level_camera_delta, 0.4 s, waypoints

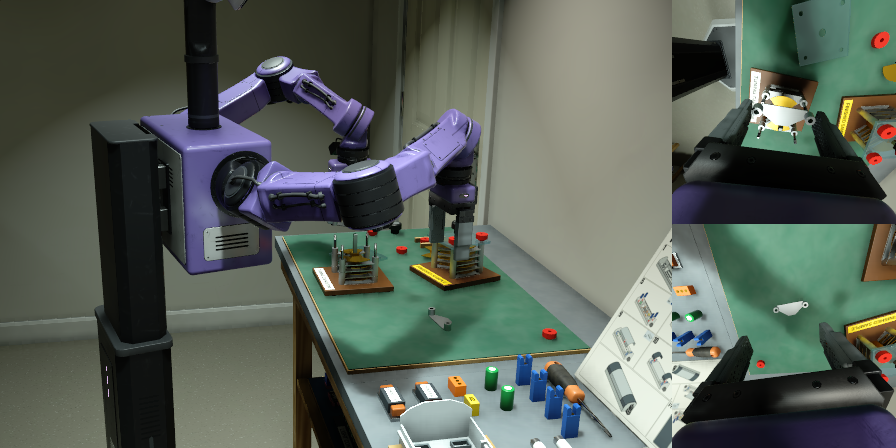R 219 498 1455, 0 100 0, -32 0 95, 94. L 40 522 1709, -1 100 1, 97 1 23, 85. Base. Camera 673, 0 30 95, 100 -2 0

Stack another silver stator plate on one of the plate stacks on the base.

R500500502500500500500 L502510498499501499488 B500500500
